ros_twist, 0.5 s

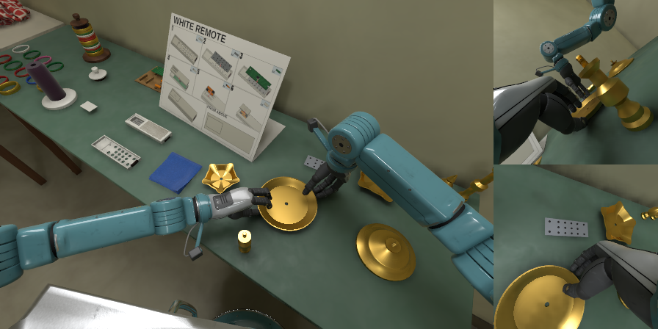R 477 -98 30, -27 47 -84, 42 -73 -54, 30, tips 15 24 125, 21 69 125, 4 69 125. L 404 27 29, 33 -58 -74, -37 64 -67, 22, tips 15 -28 124, 21 -65 125, 4 -65 125. Base. Head 11 54. Camera 143 14 565, 58 11 -81, 19 -98 0

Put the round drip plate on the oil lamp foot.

right_twist: {linear: {x: -0.006, y: 0.015, z: -0.004}, angular: {x: 0.00, y: 0.00, z: 0.00}}
right_gripper: {position: 0.030}
right_thumb: {thumb_x: 0.000, thumb_y: 0.000, thumb_z: 0.000}
right_index: {index_x: 0.000, index_y: 0.000, index_z: 0.000}
right_middle: {middle_x: 0.000, middle_y: 0.000, middle_z: 0.000}
left_twist: {linear: {x: 0.000, y: 0.002, z: -0.015}, angular: {x: 0.00, y: 0.00, z: 0.00}}
left_gripper: {position: 0.016}
left_thumb: {thumb_x: 0.000, thumb_y: 0.006, thumb_z: 0.000}
left_index: {index_x: 0.000, index_y: 0.010, index_z: 0.000}
left_middle: {middle_x: 0.000, middle_y: 0.010, middle_z: 0.000}
cmd_vel: {linear: {x: 0.000, y: 0.000}, angular: {z: 0.000}}
head: {pan: 0.00, tilt: 0.00}
